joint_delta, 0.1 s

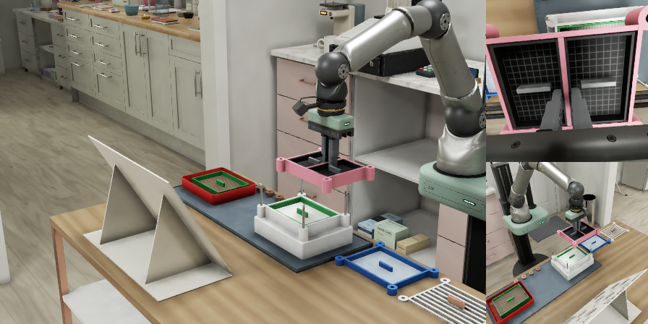R joints -12 32 -6 77 3 72 5, 619 76 222, 0 0 -100, 0 -100 0, 10. Torso joints 467. Base. Camera 1654 1273 771, -52 -79 -33, -83 56 -2

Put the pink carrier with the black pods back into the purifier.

R542518496503503478453490 B500500500
